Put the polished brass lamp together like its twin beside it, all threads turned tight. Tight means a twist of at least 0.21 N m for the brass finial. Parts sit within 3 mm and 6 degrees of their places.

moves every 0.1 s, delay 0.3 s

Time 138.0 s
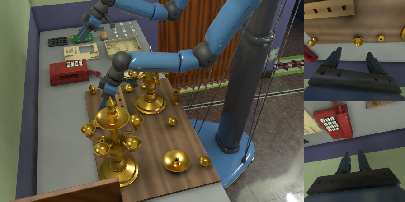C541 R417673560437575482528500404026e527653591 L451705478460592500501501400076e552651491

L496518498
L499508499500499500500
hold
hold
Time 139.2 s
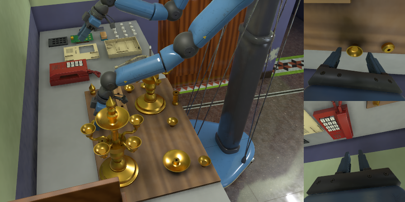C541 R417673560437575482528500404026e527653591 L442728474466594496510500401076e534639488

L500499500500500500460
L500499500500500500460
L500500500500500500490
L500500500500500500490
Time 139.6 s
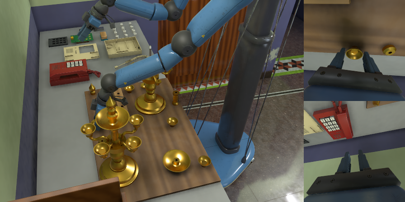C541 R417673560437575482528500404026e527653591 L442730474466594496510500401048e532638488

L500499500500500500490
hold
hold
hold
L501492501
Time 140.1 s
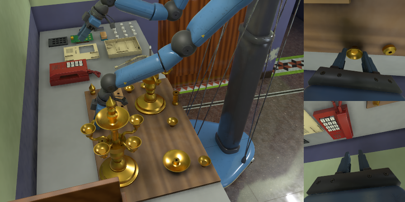C541 R417673560437575482528500404026e527653591 L442730474466594496510500401047e532638488

L501481502
L502468505
L503458508500501500500
L504453511
L504451513500501500500
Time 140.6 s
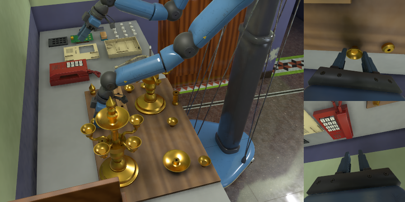C541 R416674560437575482528500404026e527653591 L442728474466594496510500401047e535641488

L505450514500501500500
L507451515500502500500
L510453518500503500500
L514456522500504499500
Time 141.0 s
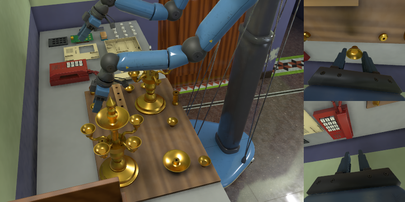C541 R417673560437575482528500404026e527653591 L444706478466594497509500400047e543646491

L520461528500505499500
L525467532500507500500
L529474535501508500500
L532480537501509500500
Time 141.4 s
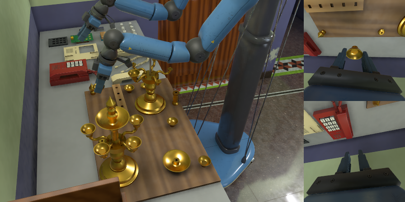C541 R417674560437575482528500404026e527653591 L447688485465594497506499400047e546648494

L534486537500510499500
L535490538500510499500
L534493537500510500500
L532495534500509500500
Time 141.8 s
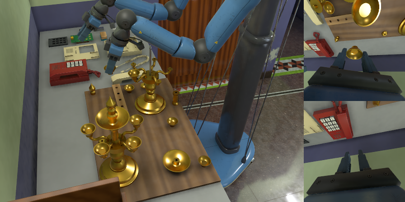C541 R417673560437575482528500404026e527653591 L461674501465594502494500400047e554652498

L526499528501506499500
L518504522501504499500
L511509514500503500500
L506513507
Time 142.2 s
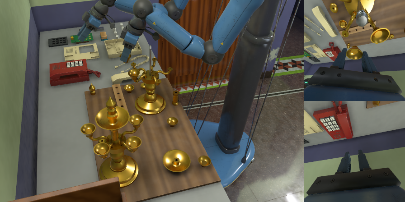C541 R417673560437575482528500404026e527653591 L475670516466594506480499402047e563656502

L502509503
L501503501
hold
hold
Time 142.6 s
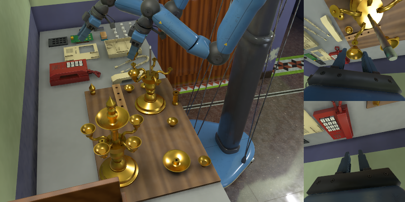C541 R417673560437575482528500404026e527653591 L481674523466594508476499403047e569657503

hold
L500502500499500498500
L499504500498500496500
L499505500498500497500
L500505500
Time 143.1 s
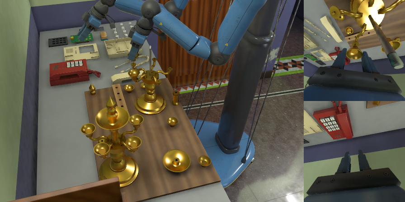C541 R417673560437575482528500404026e527653591 L481674523466594508476500403047e569658503

L501505500
L501505500
L501506500
L501506500
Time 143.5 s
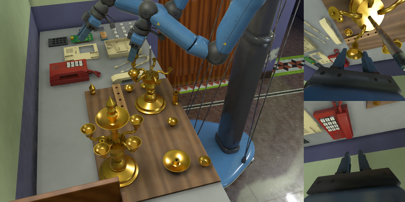C541 R417674560437575482528500404026e527653591 L481677523470595506475498403047e568657503

L500504500
hold
hold
L501500500500500499516
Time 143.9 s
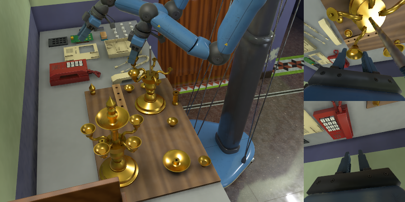C541 R417673560437575482528500404026e527653591 L481679523470595506476498403047e569657503

hold
hold
hold
hold
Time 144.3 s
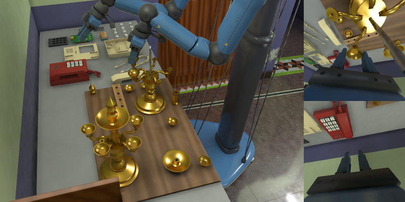C541 R417673560437575482528500404026e527653591 L481680523471595506475498403047e569657503

L500494500
L500486500
L499482495
L499481488
